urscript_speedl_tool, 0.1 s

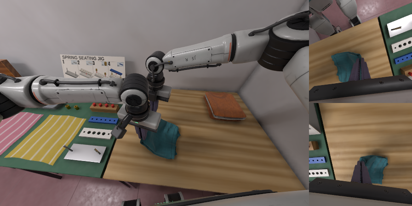R -6 411 327, -5 100 -4, 95 4 -31, 3. L -50 411 205, -2 100 6, -95 -4 31, 6. Base. Head -7 46. Camera 1279, 0 72 70, 100 0 0

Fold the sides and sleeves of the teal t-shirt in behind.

speedl(in_tool([-0.006, 0.028, -0.119, 0.13, 0.00, -0.01]), a=5) # right
rq_move(248) # right
speedl(in_tool([-0.006, -0.032, -0.123, -0.12, 0.00, 0.00]), a=5) # left
rq_move(247) # left
set_base([0.000, 0.000, 0.00])
set_head([0.00, 0.00])
